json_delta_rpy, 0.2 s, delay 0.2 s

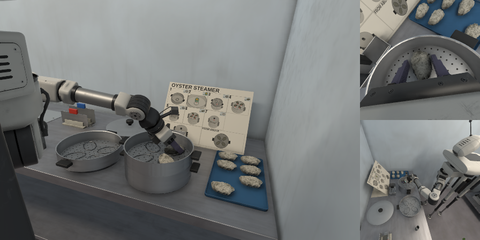R 694 -172 98, 47 -44 -76, -69 -72 -1, 57. Base. Camera 21 -374 483, 89 25 -37, 29 -95 6

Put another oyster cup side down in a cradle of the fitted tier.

{"arm": {"grip": 0.56}}
